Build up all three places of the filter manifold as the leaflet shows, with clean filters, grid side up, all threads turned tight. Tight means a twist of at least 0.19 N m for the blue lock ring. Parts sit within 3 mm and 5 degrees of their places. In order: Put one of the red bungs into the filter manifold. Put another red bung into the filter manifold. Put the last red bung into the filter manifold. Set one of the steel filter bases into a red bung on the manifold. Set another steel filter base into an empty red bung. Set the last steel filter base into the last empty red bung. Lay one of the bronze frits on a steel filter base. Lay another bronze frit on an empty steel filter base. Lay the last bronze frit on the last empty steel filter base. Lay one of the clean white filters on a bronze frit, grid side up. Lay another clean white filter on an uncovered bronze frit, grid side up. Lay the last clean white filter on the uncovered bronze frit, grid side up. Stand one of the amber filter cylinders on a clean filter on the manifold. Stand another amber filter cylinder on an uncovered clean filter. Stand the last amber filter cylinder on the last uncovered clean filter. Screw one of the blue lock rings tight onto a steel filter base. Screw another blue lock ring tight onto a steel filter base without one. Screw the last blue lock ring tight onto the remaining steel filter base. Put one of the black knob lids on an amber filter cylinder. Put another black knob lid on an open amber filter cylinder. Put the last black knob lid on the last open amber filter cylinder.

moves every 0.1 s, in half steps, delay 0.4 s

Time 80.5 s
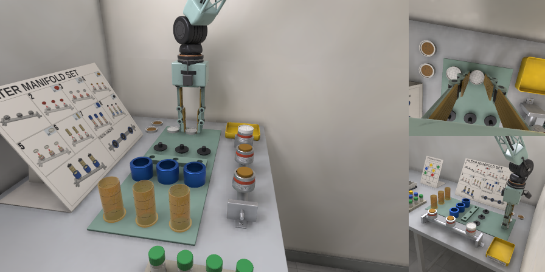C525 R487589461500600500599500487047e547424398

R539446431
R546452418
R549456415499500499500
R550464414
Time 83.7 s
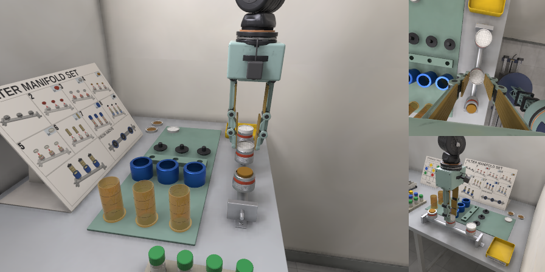C525 R528568391500600500599500487047e566377360

hold
hold
hold
hold
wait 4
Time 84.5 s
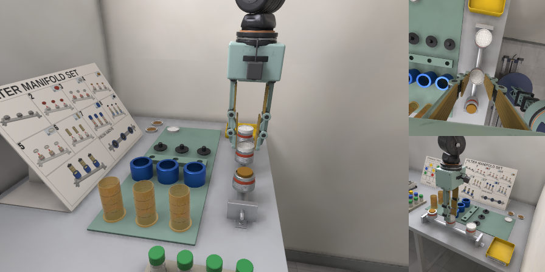C525 R528568391500600500599500487059e566377360

R500494500
R499488501
R489478514
R474472531
R456478555
R444490572
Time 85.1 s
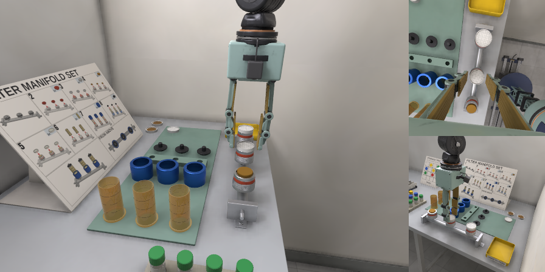C525 R528567391500600500599500487059e567376360

R436502583
R434508584
R433512583
R434514582
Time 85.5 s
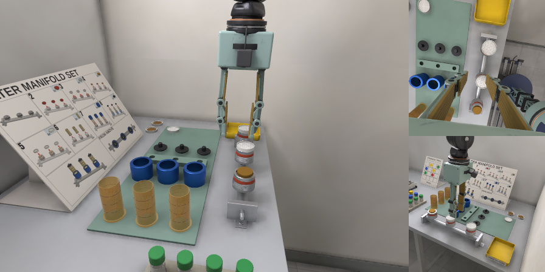C525 R519563402500600500599500487059e567378362

R437516582
R436520583
R436522583
R434522584
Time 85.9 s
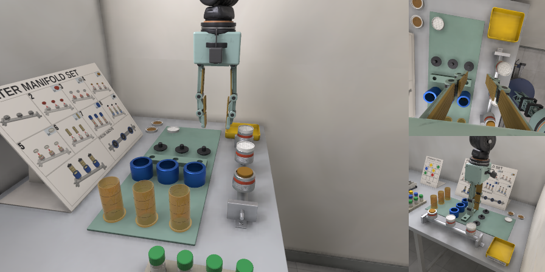C525 R505564419501600499599498487059e560388372

R436526583
R436528580
R436532580
R437534579
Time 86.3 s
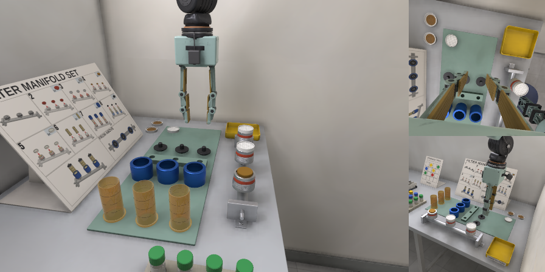C525 R491568437502600498599498487059e552401381

R442538572
R450538563
R466534545
R480528525
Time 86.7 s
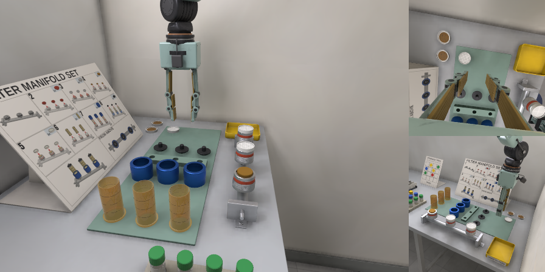C525 R479573451502600498599498487059e546414389

R491516511
R496508504
R500504500
R500502500
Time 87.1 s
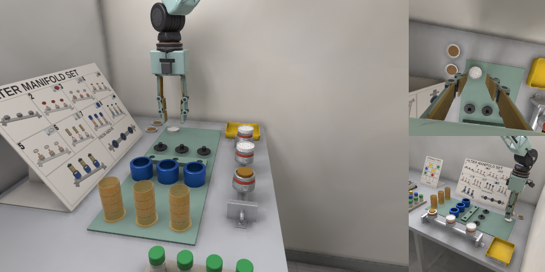C525 R469581463501600498599498487059e540432397

hold
hold
R500508500
R500516500
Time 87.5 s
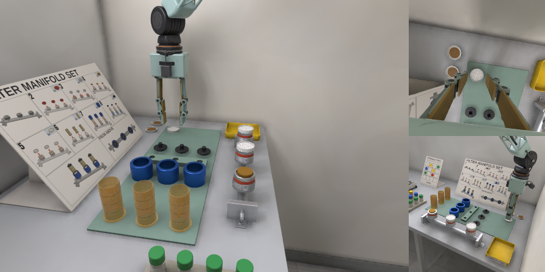C525 R469582464500600500599500487059e540432397

R500526500
R500530500
R500524500
R500514500
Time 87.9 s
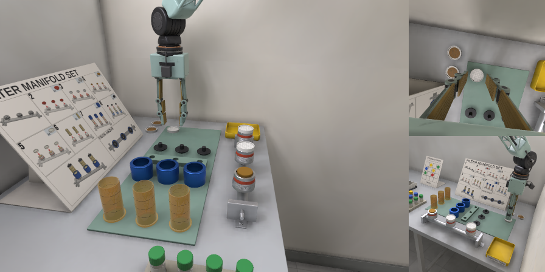C525 R469584464500600500599500487059e540432397

hold
hold
hold
R500500500500500500486
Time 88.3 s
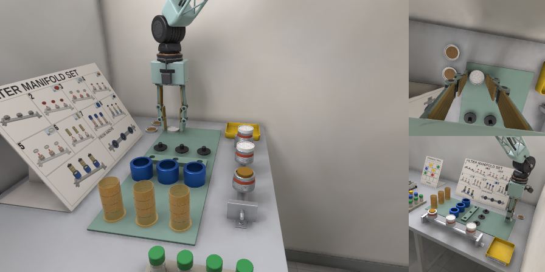C525 R469589464500600500599500487059e539435398

hold
hold
hold
R500498500
R500494500500500500497
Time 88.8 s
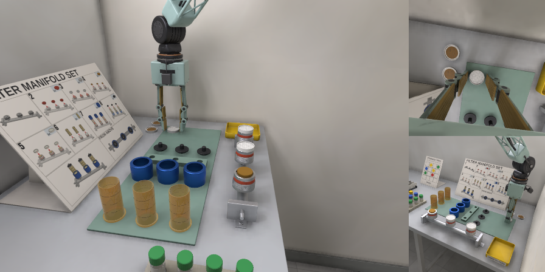C525 R469589464500600500599500487048e539435398

R500488497
R509474483
R519462465
R530456442
R537460424
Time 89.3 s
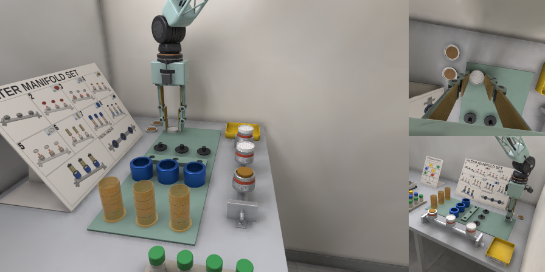C525 R469588464500600500599500487047e539434398

R544464411
R546466410
R546472410
R547474408
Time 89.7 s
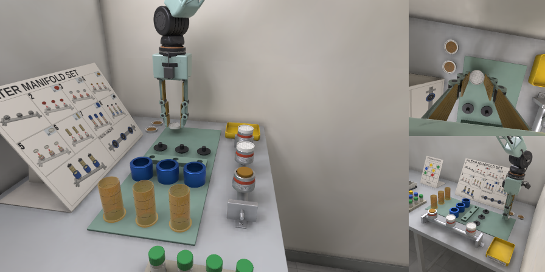C525 R474581455499600501599501487047e543420390

R547476408
R547476408
R546478410
R547480408
